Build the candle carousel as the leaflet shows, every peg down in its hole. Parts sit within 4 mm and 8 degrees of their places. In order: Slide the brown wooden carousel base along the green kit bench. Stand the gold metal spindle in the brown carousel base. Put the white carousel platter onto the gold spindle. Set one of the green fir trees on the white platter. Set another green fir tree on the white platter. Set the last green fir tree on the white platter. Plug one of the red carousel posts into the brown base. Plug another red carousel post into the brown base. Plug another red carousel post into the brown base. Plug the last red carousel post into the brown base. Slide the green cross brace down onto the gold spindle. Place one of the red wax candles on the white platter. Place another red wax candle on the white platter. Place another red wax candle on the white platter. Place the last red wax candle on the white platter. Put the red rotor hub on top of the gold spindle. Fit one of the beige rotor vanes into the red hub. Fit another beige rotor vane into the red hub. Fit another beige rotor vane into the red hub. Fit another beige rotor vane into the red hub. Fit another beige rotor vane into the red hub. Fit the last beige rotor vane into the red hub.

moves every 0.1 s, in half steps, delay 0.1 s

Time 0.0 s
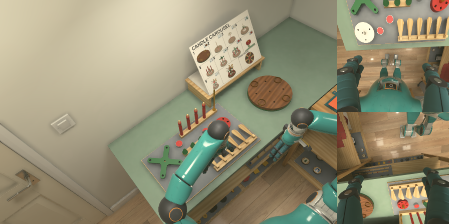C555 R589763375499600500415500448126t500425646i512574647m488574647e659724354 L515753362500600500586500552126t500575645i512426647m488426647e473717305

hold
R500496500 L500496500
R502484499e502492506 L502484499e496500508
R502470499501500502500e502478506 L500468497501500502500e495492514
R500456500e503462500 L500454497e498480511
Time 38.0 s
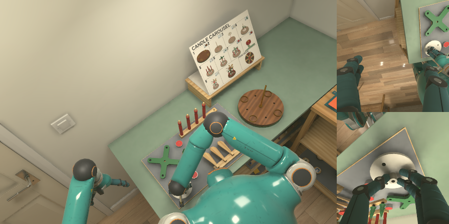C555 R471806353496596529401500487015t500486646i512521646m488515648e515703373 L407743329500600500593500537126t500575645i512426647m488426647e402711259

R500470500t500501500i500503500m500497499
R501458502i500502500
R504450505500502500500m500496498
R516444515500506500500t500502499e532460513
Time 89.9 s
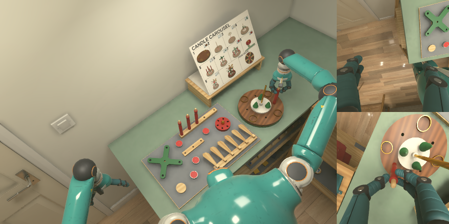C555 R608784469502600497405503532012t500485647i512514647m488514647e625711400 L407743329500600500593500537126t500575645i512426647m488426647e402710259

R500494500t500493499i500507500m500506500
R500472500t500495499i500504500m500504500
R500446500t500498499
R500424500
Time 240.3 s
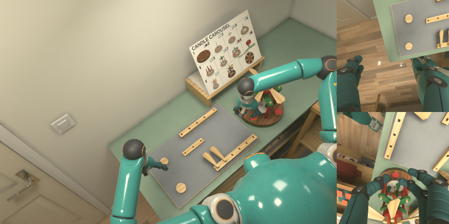C555 R555766418516599504422509562029t500484645i512541646m488520646e619695421 L446743344500600500593500536126t500575645i512426647m488426647e440711274

R440532440503574500500e423494491
R442534441502574499500e426496488
R442532441502576499500e429500486
R442534441502576499500e431504485
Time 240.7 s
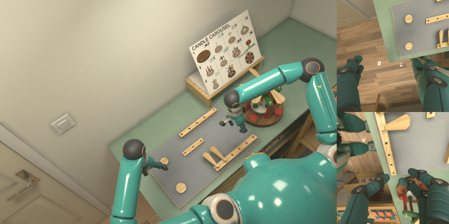C555 R542773405518598497467509594029t500484645i512541646m488520646e602695419 L446743344500600500593500536126t500575645i512426647m488426647e440711274

R444532442502574499500e437502483
R453532451499574498500e449506486
R463528461499572498500e464506489
R467532467500560500500e469506489
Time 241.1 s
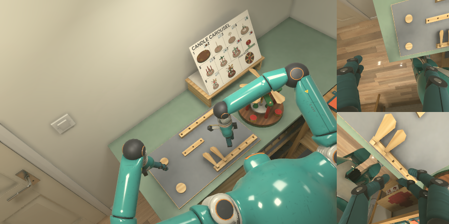C555 R531779394515598487520510598029t500484645i512541646m488520646e590695415 L446743344500600500593500536126t500575645i512426647m488426647e440711274

R470548467500546500500e464516492
R473566471500526500500e458528494
R479580476e456542498
R488572487e468540501
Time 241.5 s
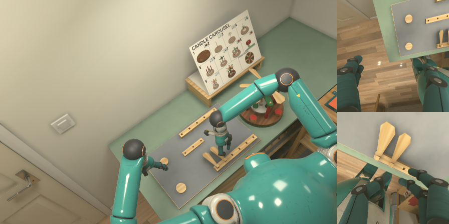C555 R526793388513598484541510591029t500484645i512541646m488520646e582701414 L446743344500600500593500536126t500575645i512426647m488426647e440711274

R496552495e481530502
R500528497e492516503
R500508500e498504501
R500502500
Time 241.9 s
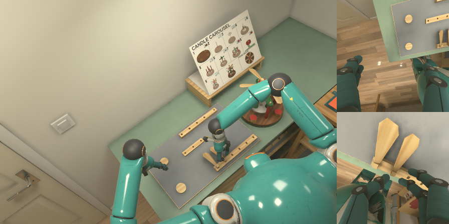C555 R525801388512598484541510591029t500484645i512541646m488520646e579706414 L446743344500600500593500536126t500575645i512426647m488426647e440711274

hold
R502504499
R500514500
R500528500498502501500
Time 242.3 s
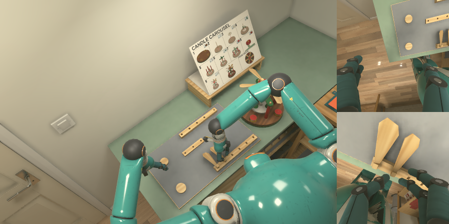C555 R525802388512598484540510591029t500484645i512541646m488520646e579706414 L446743344500600500593500536126t500575645i512426647m488426647e440711274

R501532502
R501528502501502502500
R500516500
hold
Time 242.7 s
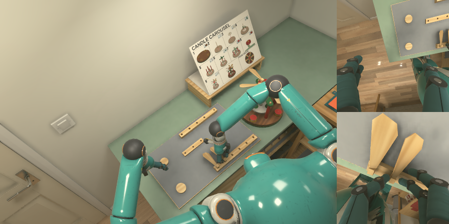C555 R525807388511598484542510590029t500484645i512541646m488520646e578710415 L446743344500600500593500536126t500575645i512426647m488426647e440711274

hold
Rt500503500m500497500
hold
hold
Rm500497500
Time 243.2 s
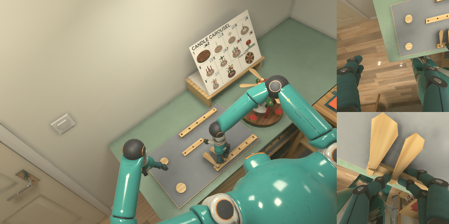C555 R525807388511598484542510590025t500487645i512541646m488517646e578710415 L446743344500600500593500536126t500575645i512426647m488426647e440711274

hold
Rm500497500
Rm500497500
Rm500497500
Rm500497500
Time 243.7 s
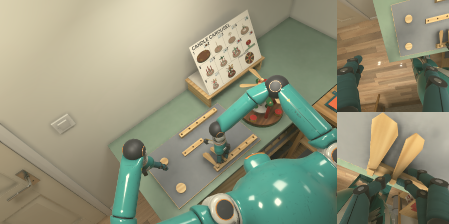C555 R525807388511598484542510590023t500487645i512541646m488514646e578709415 L446743344500600500593500536126t500575645i512426647m488426647e440711274

hold
Rt500501500m500497500
Rt500502501
R500498500m500497500
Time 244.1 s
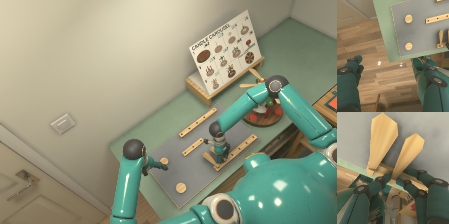C555 R525807388511598484542510590023t500487646i512541646m488512647e578709415 L446743344500600500593500536126t500575645i512426647m488426647e440711274

R500484500t500503500
R500468500t500503499
R500444500t500503498
R500424500e518454491
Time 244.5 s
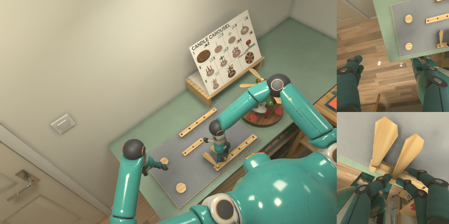C555 R525800388511598484542510590022t500488646i512541646m488513648e580706415 L446743344500600500593500536126t500575645i512426647m488426647e440711274

R500412503e522448489
R502410503e526454491
R508408511e535456493
R517412520500496500500e538458494
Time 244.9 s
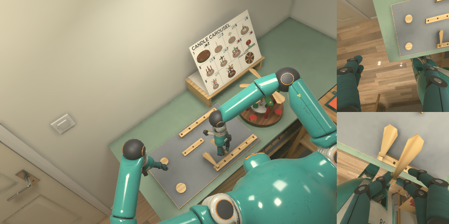C555 R526781389510598484542510590022t500488645i512541646m488513648e586695413 L446743344500600500593500536126t500575645i512426647m488426647e440711274

R522430526500480500500
R526450528500458500500
R527466532502440499500
R530476533502430499500
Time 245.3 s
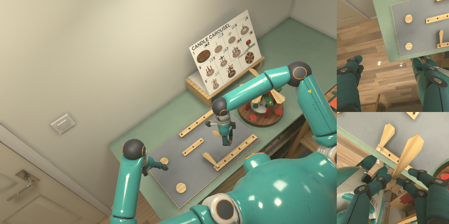C555 R531769395514598488515509598022t500488645i512541646m488513648e593691414 L446743344500600500593500536126t500575645i512426647m488426647e440711274

R533478537501426502500
R541478544500424503500e544500515
R546478548500426503500
R547480549500426500500
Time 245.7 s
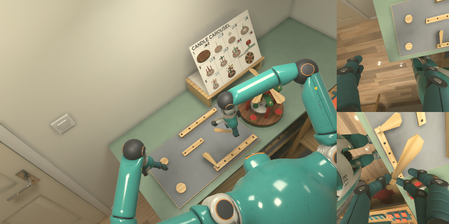C555 R540764404516599498461508592022t500488645i512541646m488513648e602692417 L446743344500600500593500536126t500575645i512426647m488426647e440711274

R545478549500424500500
R545478549498424501500
R547478549498424501500e564506509
R547478549498424501500e569506505
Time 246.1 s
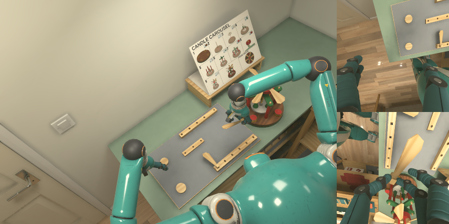C555 R550760415513599506418507557022t500488645i512541646m488513648e615694420 L446743344500600500593500536126t500575645i512426647m488426647e440711274

R546478548498426501500e568508504
R547480549498426501500e570512502
R547482549498424501500
R546476551498424501500
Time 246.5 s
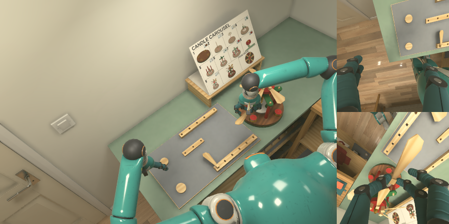C555 R560755425506599511400506506022t500488645i512541646m488513648e631697421 L446743344500600500593500536126t500575645i512426647m488426647e440711274

R547478549497424500500
R547480549497424500500
R546480551496424498500
R547478552496424498500e549512488
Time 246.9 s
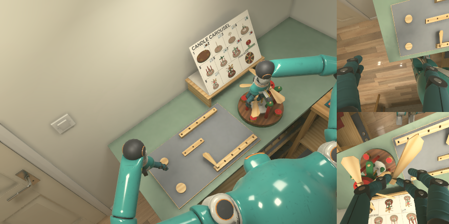C555 R571751436499599511412505452022t500488645i512541646m488513648e644701420 L446743344500600500593500536126t500575645i512426647m488426647e440711274

R546478551497424500500e543510487
R546478551497424500500e537512489
R546480551496424498500e528516494
R546480551498424497500e522510493
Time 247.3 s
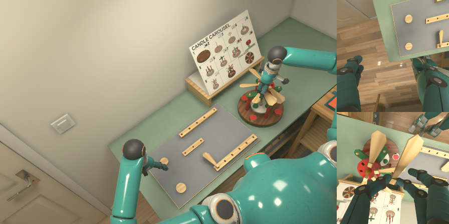C555 R581746447494600507451503413022t500488645i512541646m488513648e652704418 L446743344500600500593500536126t500575645i512426647m488426647e440711274

R546480551499424498500
R543480547498424497500
R535486539498424497500
R527494532499426498500
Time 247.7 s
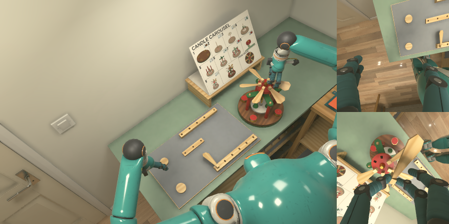C555 R590742457492600502505502400022t500488645i512541646m488513648e654706418 L446743344500600500593500536126t500575645i512426647m488426647e440711274

R526502531499434498500
R530512533499446498500
R527540529499470498500e508514501
R524564525502490499500
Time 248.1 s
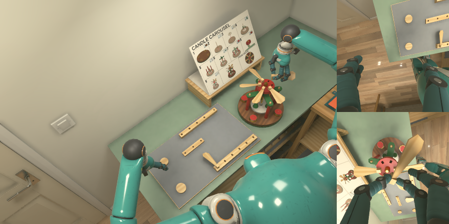C555 R596746463493600498541502409022t500488645i512541646m488513648e654709419 L446743344500600500593500536126t500575645i512426647m488426647e440711274

R514562515502498499500
R505544506
R500524500
hold
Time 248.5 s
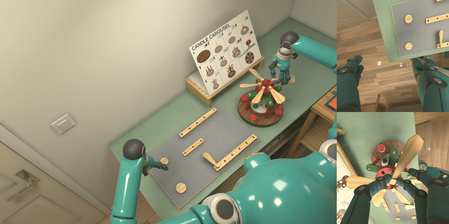C555 R597756465494600499542502409022t500488645i512541646m488513648e656713419 L446743344500600500593500536126t500575645i512426647m488426647e440711274

hold
hold
R498500501497500500500
R498502501494500499500
R498502501494500499500
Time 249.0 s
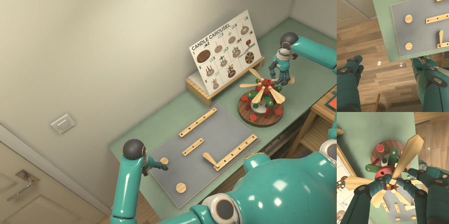C555 R597756465494600497542500409022t500488645i512541646m488513648e655713419 L446743344500600500593500536126t500575645i512426647m488426647e440711274

R500502500494500499500
R499502498494500499500
R497502500
R498502501497500500500
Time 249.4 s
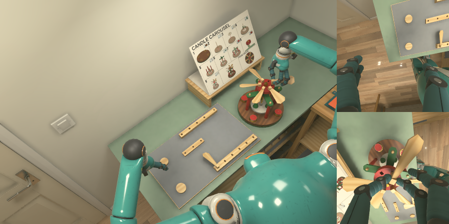C555 R597756465494600494542497409022t500488645i512541646m488513648e654714420 L446743344500600500593500536126t500575645i512426647m488426647e440711274

hold
hold
hold
R502504499500498500500
R502510499
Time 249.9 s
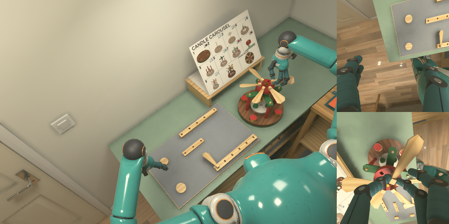C555 R597756465494600493542496409022t500488645i512541646m488513648e654714420 L446743344500600500593500536126t500575645i512426647m488426647e440711274

R503514500
R503516500
R500518500
R500518500
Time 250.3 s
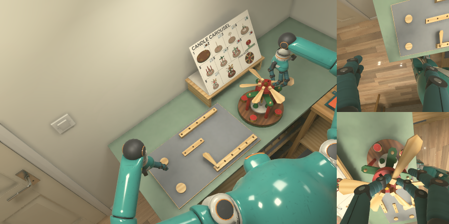C555 R598760465494600493543496410022t500488645i512541646m488513648e655715420 L446743344500600500593500536126t500575645i512426647m488426647e440711274

R500512500
hold
hold
hold
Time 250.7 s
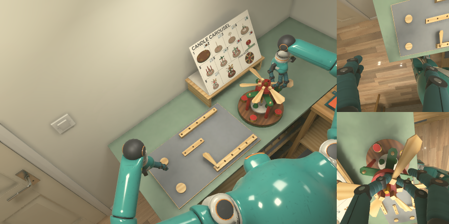C555 R598762465494600493543496410021t500489645i512541646m488513648e655716420 L446743344500600500593500536126t500575645i512426647m488426647e440711274

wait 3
Rt500496500m500503500
hold
Rt500497499
Rt500498500m500503499
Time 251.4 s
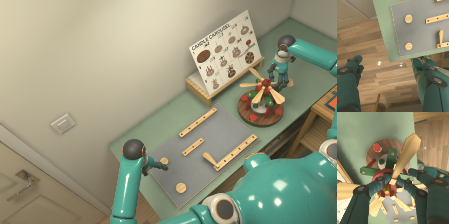C555 R598762465494600493543496410026t500485645i512541646m488515648e655716420 L446743344500600500593500536126t500575645i512426647m488426647e440711274

Rm500503499
hold
Rm500503500
Rm500502500
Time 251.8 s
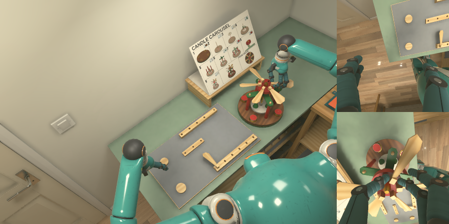C555 R598762465494600493543496410029t500484645i512541646m488519647e655716420 L446743344500600500593500536126t500575645i512426647m488426647e440711274

hold
hold
R500474500
R496448495
R481432482e485466496
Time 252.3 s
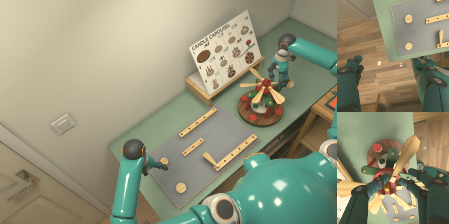C555 R597756465494600493543496410029t500484645i512541646m488520647e654714420 L446743344500600500593500536126t500575645i512426647m488426647e440711274

R469434469500504500500
R470456467501528502500
R474486472501556502500
R473504471501570502500
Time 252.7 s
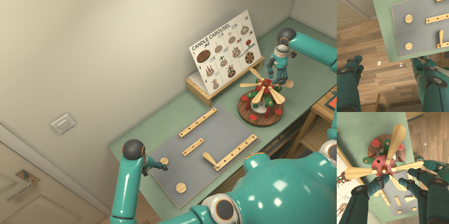C555 R591747459492600495524497403029t500484645i512541646m488520647e653709419 L446743344500600500593500536126t500575645i512426647m488426647e440711274

R467510463502572503500
R457514453504574502500e507488492
R449516446504574502500e496484495
R448518444503574500500e488488501
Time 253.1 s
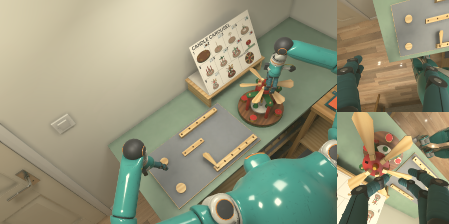C555 R582750449490599502470499404029t500484645i512541646m488520647e654707418 L446743344500600500593500536126t500575645i512426647m488426647e440711274

R448518444503574500500e478484504
R448522444503574500500
R449516446504576502500
R448518444503576500500
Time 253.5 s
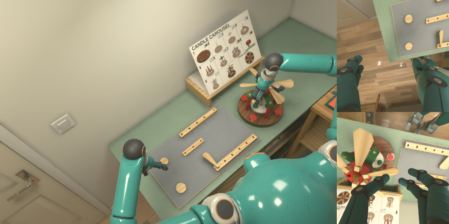C555 R571754438493599509425500434029t500484645i512541646m488520647e647704420 L446743344500600500593500536126t500575645i512426647m488426647e440711274

R446518445503574500500
R446518445503574500500e434478510
R447520447502574499500e426474506
R448518444502576499500
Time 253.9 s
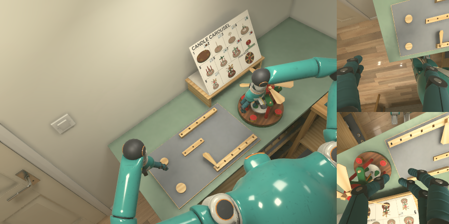C555 R559758426500599513402502482029t500484645i512541646m488520647e633699422 L446743344500600500593500536126t500575645i512426647m488426647e440710274

R446518445502576499500
R447520447503574498500
R447520447503574498500
R447518447500574497500e418484487
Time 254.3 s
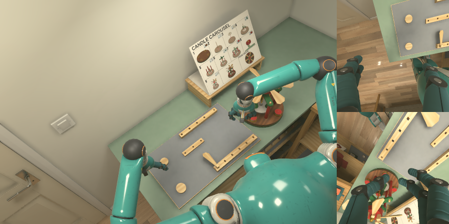C555 R548762414509599512407504536029t500484645i512541646m488520647e615696421 L446743344500600500593500536126t500575645i512426647m488426647e440710274

R447518447499574498500e421484482
R447518447502574499500
R447518447502574499500
R449520449499574498500
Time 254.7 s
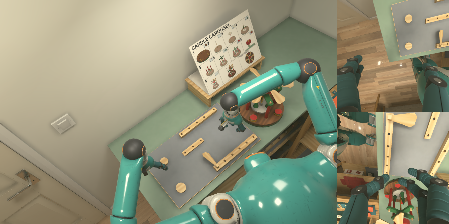C555 R537766402516599505439506579029t500484645i512541646m488520647e598693417 L446743344500600500593500536126t500575645i512426647m488426647e440711274

R449520449499574498500
R449518446499574498500e441496472
R450518447499574498500
R457518457499574498500
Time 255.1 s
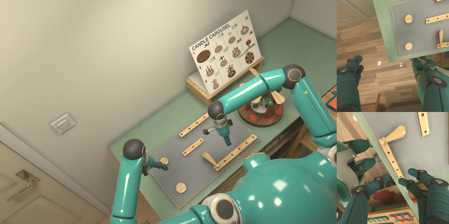C555 R525770391517598494490508599029t500484645i512541646m488520647e585694411 L446743344500600500593500536126t500575645i512426647m488426647e440711274

R466520465497572500500
R471524469498564501500
R473534471498552501500e476504488
R474556472500530500500e466518488
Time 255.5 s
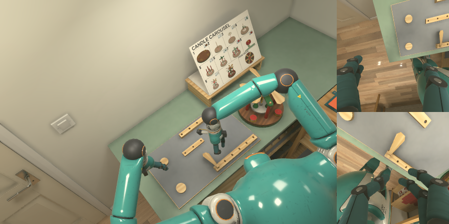C555 R518775384513598485536510593029t500484645i512541646m488520647e579695409 L446743344500600500593500536126t500575645i512426647m488426647e440711274

R475576474e458536491
R484586482e463544498
R494588492498500501500e474546505
R500572497
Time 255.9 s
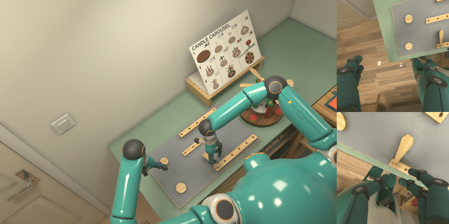C555 R515793380512598484540510591029t500484645i512541646m488520647e571704408 L446743344500600500593500536126t500575645i512426647m488426647e440711274

R500550500
R500526500
hold
hold
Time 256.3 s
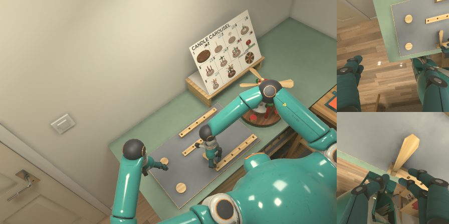C555 R515800380512598484540510591029t500484645i512541646m488520647e570708409 L446743344500600500593500536126t500575645i512426647m488426647e440711274

hold
R501516502500502500500
R503532500500504500500
R502536499
R500530500
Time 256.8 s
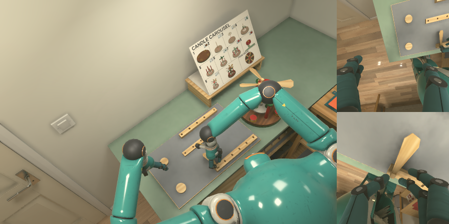C555 R515804380512598484542510590029t500484645i512541646m488520647e569711409 L446743344500600500593500536126t500575645i512426647m488426647e440711274

R500518500
hold
hold
Rt500502500m500497500
